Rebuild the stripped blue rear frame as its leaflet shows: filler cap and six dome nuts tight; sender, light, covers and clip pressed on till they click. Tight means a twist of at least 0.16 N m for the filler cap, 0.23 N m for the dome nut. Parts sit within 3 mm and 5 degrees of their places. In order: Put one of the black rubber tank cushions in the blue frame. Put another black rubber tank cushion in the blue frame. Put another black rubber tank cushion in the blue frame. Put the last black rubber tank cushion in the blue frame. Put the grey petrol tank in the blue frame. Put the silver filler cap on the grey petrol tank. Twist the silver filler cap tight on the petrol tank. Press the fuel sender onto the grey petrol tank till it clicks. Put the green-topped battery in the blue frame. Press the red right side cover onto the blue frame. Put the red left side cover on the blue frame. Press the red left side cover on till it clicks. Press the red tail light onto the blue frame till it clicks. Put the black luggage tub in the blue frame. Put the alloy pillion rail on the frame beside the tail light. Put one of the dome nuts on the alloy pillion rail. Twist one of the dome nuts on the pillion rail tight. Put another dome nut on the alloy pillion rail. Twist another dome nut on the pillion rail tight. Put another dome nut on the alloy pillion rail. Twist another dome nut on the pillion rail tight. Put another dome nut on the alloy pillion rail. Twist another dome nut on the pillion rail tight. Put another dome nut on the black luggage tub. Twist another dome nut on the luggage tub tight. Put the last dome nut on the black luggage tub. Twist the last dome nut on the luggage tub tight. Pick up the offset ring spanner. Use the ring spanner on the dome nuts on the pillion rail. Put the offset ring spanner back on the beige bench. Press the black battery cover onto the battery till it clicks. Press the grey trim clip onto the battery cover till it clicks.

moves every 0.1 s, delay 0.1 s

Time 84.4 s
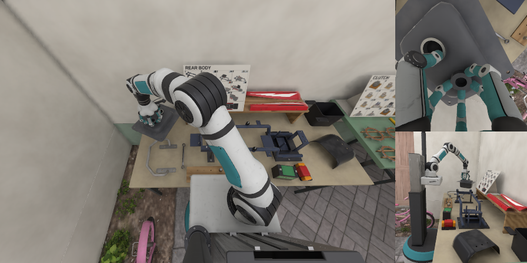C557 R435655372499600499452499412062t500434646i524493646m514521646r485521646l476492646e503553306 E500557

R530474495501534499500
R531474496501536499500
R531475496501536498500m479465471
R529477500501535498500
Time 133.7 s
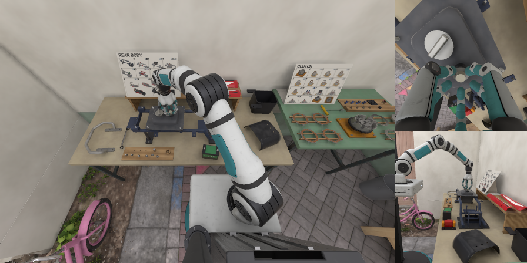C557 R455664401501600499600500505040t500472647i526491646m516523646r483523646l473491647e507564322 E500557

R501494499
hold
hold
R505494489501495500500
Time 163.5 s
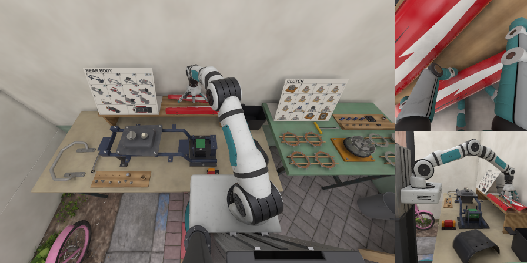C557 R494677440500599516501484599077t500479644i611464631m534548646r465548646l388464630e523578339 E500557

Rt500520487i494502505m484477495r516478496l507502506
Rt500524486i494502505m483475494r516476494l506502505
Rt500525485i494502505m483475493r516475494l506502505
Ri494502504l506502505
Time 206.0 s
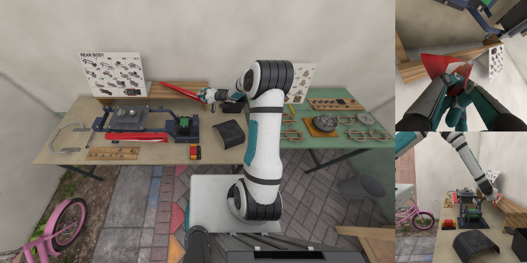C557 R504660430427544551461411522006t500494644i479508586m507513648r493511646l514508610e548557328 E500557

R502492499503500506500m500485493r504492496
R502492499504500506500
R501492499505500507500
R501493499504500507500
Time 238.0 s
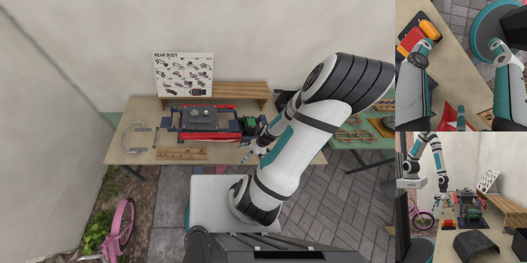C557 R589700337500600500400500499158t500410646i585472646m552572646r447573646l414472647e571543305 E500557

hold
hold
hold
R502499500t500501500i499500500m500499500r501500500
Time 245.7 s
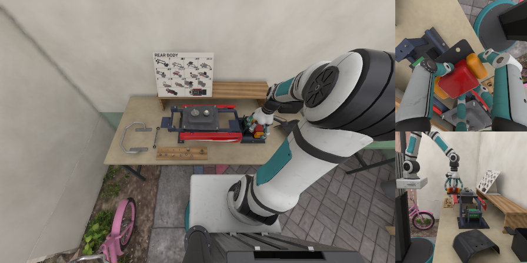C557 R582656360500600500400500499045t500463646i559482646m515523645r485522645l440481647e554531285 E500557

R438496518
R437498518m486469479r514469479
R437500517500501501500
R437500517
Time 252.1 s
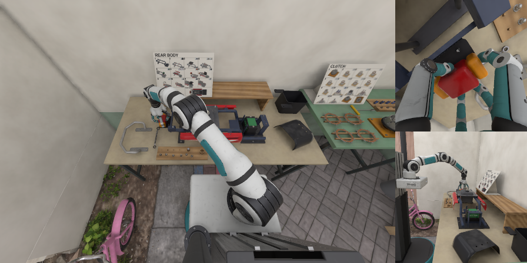C557 R435691402500600500400500500045t500463646i559481646m516522646r484522646l440481646e494588329 E500557

hold
R502510498
hold
R502509498
R502505498
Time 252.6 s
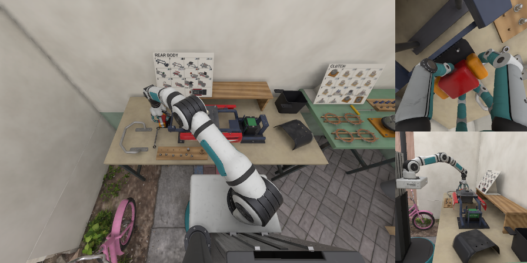C557 R435691402501600500400501500044t500464646i559482646m515523645r486523645l440482646e493589329 E500557

R502502498
R502501498
hold
hold
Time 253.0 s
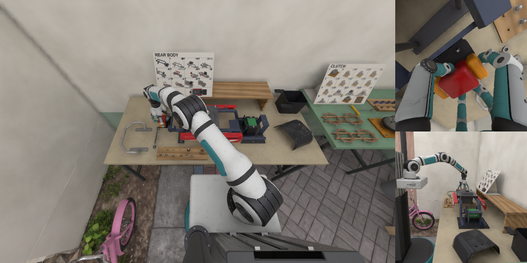C557 R435691402501600500400501500044t500464646i559482646m514523645r486523645l440482646e494588328 E500557

Rt500493500i508497500m501502498r498502498l490497500
Rt500489500i516495499m504505499r496506499l486495499
Rt500487500i516495498m504506499l484495498
Rt500493500m506506499r495507499
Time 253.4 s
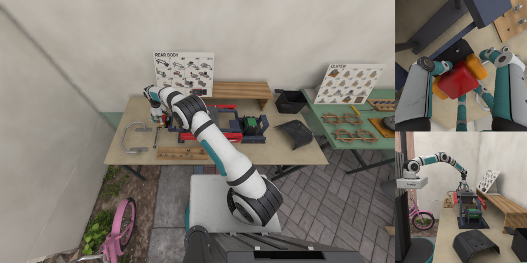C557 R435692401500600500400500500054t500456646i568479646m516526644r483526644l431479646e494588328 E500557

R501498499t500502500i499500500m504504501r497504501l501500500
Rt500506500i494501501m502501502r498500502l506501501
Rt500505501i493501502m500499503l507501502
Rm500498502
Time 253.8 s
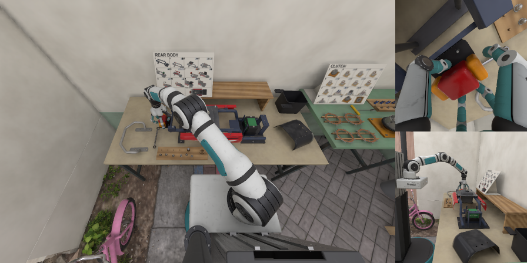C557 R435692401500600500400500500062t500456646i570478645m521531645r479530645l429478646e494588328 E500557

Rm500498501r500498501
Rl501500500
Ri499500500
hold
R501496499
R501483499
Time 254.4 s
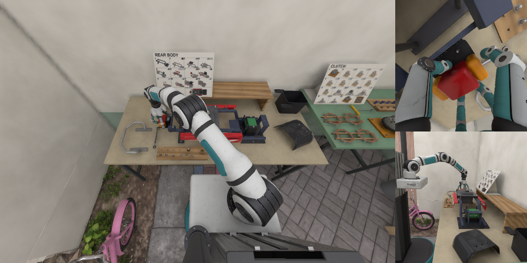C557 R435692401500600500400500500059t500458647i566479646m521529647r479528647l432478647e494588328 E500557

R501468499
R501452499
R503444499
R511446500500502500500
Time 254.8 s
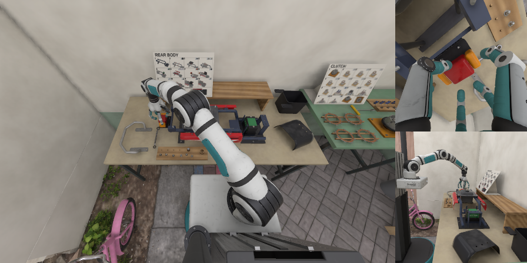C557 R435677401500600500400500500059t500458647i566479646m521529647r479528647l432478647e496582326 E500557

R522456501500505500500
R537470503500509500500
R550482504499511500500
R560492505499513500500t500499500
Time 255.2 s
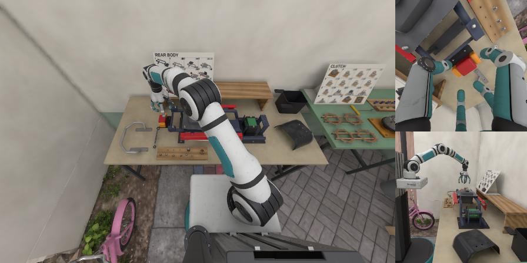C557 R447661403499600500400499509059t500458647i566479646m521529647r479528647l432478647e503569323 E500557

R565497505500515499500
R566498505500515499500
R565498505500515500500
R566499506500515500500
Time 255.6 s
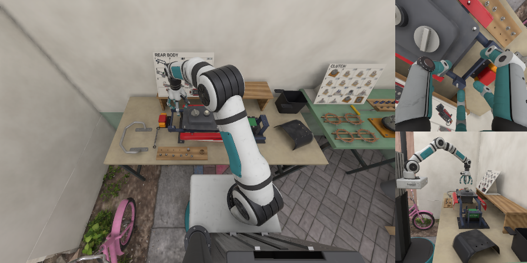C557 R473659405499600500405500530059t500457647i566479646m521529647r479528647l432478647e515558321 E500557

R566499505500515499500
R566499505500515499500
R566499505500516499500
R566500506500516500500
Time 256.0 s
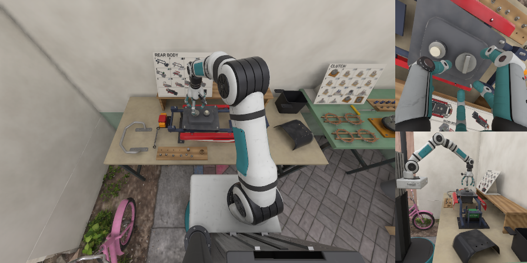C557 R501660407499600500414500551059t500457647i566479646m521529647r479528647l432478647e527552320 E500557

R566500506500515500500
R566503505500515499500
R565506505500515499500
R565508506500515499500
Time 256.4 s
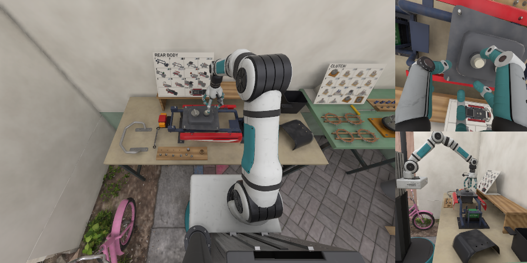C557 R529661410500600500428500569059t500457647i566479646m521529647r479528647l432478647e538550320 E500557

R565509506500515499500
R565509505500515500500
R564509505500515500500
R563509505500514499500
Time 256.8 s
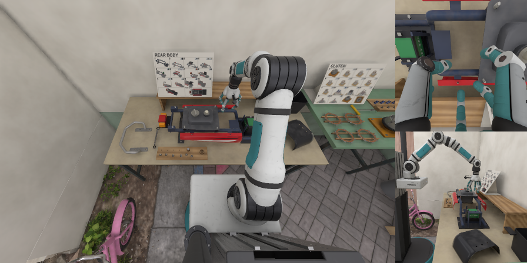C557 R556665412499600500445500584059t500457647i566479646m521529647r479528647l432478647e549552323 E500557

R560509505501513499500
R551508504501512499500
R539506502500509500500
R521503501500505500500
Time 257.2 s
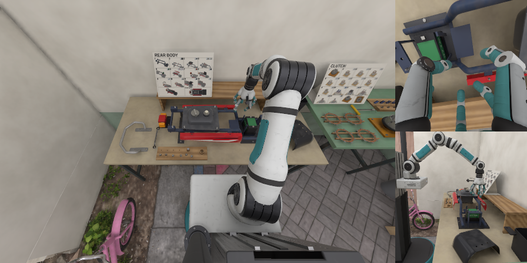C557 R581669414499600500463500593059t500457647i566479646m521529647r479528647l432478647e561558327 E500557

R507500500
R500499499
hold
hold
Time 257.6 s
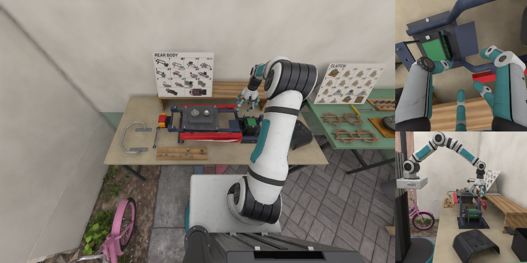C557 R583669415500600500464500593059t500457647i566479646m521529647r479528647l432478647e562558327 E500557

hold
hold
R499500499
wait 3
B501498500
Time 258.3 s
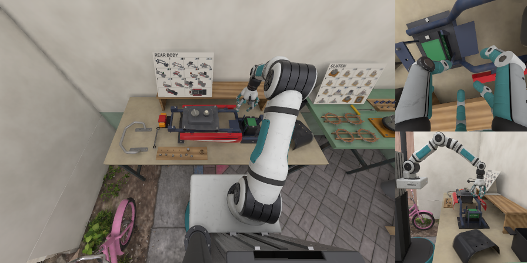C557 R583670415500600500464500593059t500457647i566479646m521529647r479528647l432478647e562558327 E500557

B505491500
B511482500
B517473500
B522464500
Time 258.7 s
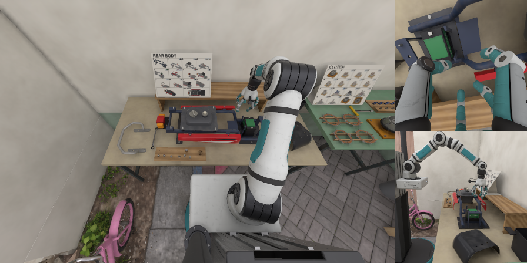C557 R583669415500600500464500593059t500457647i566479646m521529647r479528647l432478647e561558327 E500557

B526457500
B529451500
B532446500
B534443501
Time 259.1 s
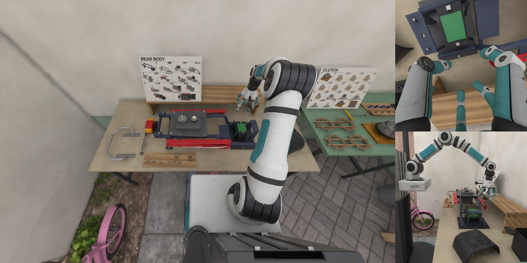C557 R583670415500600500464500593059t500457647i566479646m521529647r479528647l432478647e559558326 E500557

B535442500
B535442500
B534444500
B532447500
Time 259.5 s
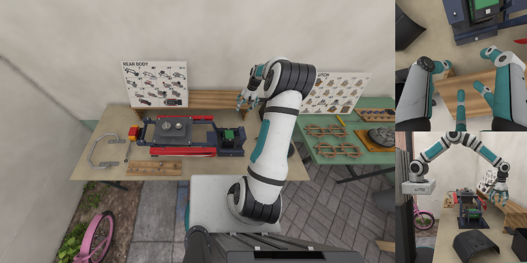C557 R583670415500600500464500593059t500457647i566479646m521529647r479528647l432478647e558558326 E500557

B528452500
B524459500
B520467500
B515475500
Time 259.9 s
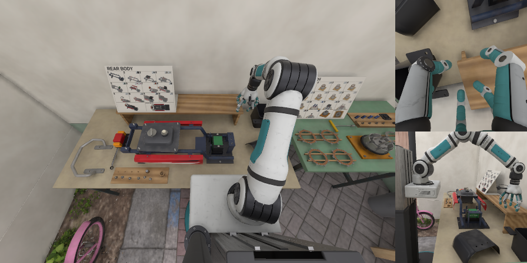C557 R582670414499600500464500593059t500457647i566479646m521529647r479528647l432478647e559558326 E500557

B510484500
hold
hold
hold
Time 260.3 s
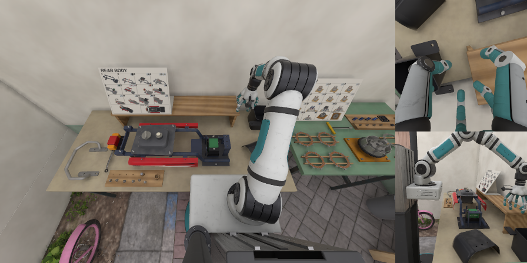C557 R582670414499600500464500593059t500457647i566479646m521529647r479528647l432478647e561558327 E500557

hold
hold
R514502501500503500500t500494500i481506500m508511500r492512500l521507500
R527505503500506500500t500490500i484505500m510514500r490515500l518506500
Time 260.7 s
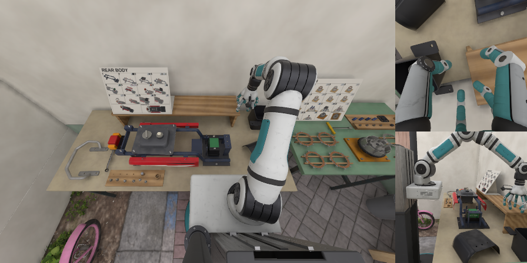C557 R583670415500600500464500593060t500457647i566479647m521529647r479528647l433478647e562558328 E500557

R541508504500510500500t500488500i492503500m511515500r489515500l510503500
R548510506500512500500t500489500i503499500m509512500r491512500l497499500
R553511506500512500500t500489500i508497500m508510500r492510500l492497500
R554512507501513500500
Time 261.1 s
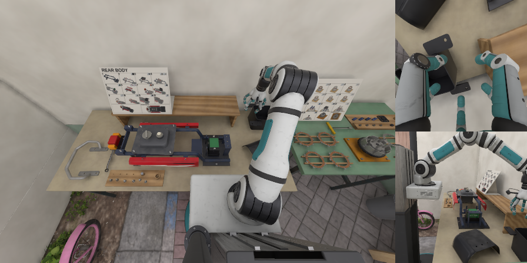C557 R601674417499600499479500598098t500442647i555482647m533546647r467546647l445482647e569565331 E500557

R554512506501513500500i504499500
R552512506500512499500
R543512505500510499500
R532512504501508499500
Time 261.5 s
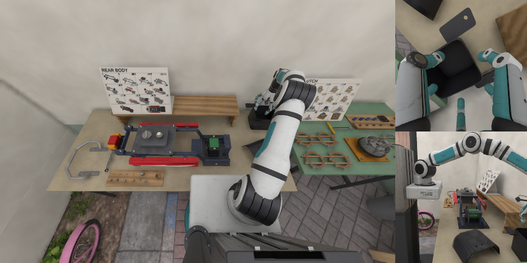C557 R625680420499600499498501600110t500437647i560481647m537550647r463551647l440480647e582581335 E500557

R519510502501505499500
R509509500
R503508499500501500500
R500507499
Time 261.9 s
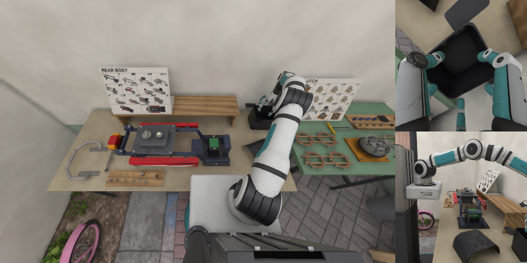C557 R631684421500600500503500600110t500437647i560481647m537550647r463551647l440480647e585587336 E500557

hold
hold
hold
R500499499
hold
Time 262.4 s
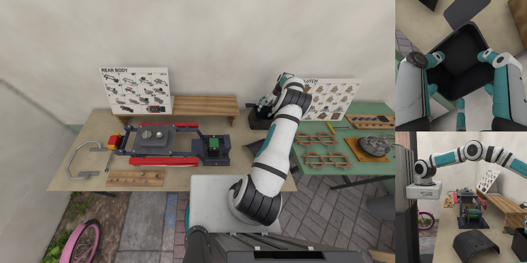C557 R631686421499600500504500600110t500437647i560481647m537550647r463551647l440480647e585588337 E500557

hold
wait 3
R498498499
hold
hold
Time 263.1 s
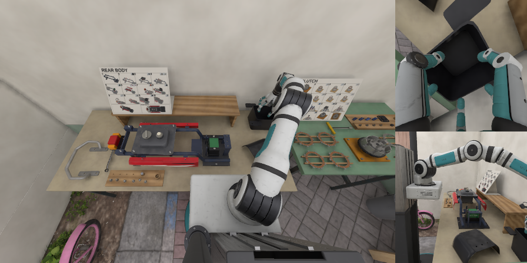C557 R631686421499600500504500600110t500437647i560481647m537550647r463551647l440480647e585588337 E500557

hold
Rt500495501i508497500m505508500r495507500l492498500
Rt500491501i516495498m508512499r493510500l484495498
Rt500491500i515495497m508511498r493510499l484495497
Rt500491500i512496498m506509499r495508499l485495497
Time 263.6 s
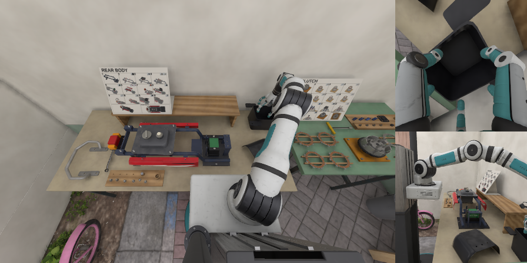C557 R631686421499600500504500600127t500430648i570477646m543559647r458558647l430477646e585588337 E500557

Rt500492500i508497499m505506499r496507499l489497498
Rt500493500i506498500m504505500r496505500l492497499
Rt500493500i506498500m504505500r497504500l493498499
Rt500493499i506498499m503505499r497504499l494498498
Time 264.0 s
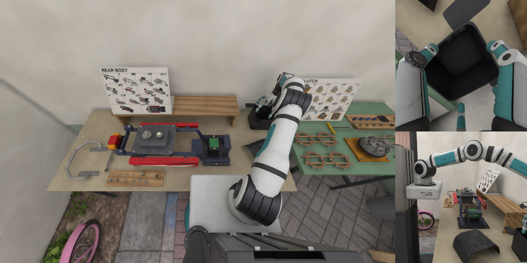C557 R631686421499600500504500600147t500420648i581474645m549567646r452566646l416473644e585588337 E500557

Rt500492498i506498499m504505499r497505499l494498498
Rt500491497i506498498m504505498r497504499l494498498
Rt500491498i506498499m503505499r497504500
Ri505498499m503505499r497503500l496499499
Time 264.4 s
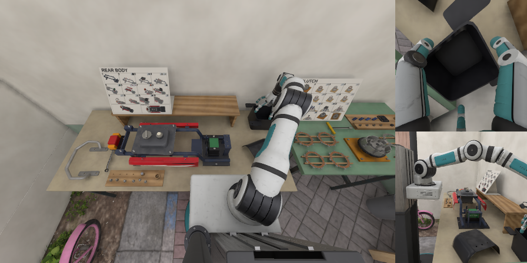C557 R631686421499600500504500600158t500409645i588471643m554573645r449571645l409470642e585588337 E500557

Ri505498498m503504498r497504499l496499498
Ri505499498m502503499r496505498l496499499
Rl496499498
Rl497499499
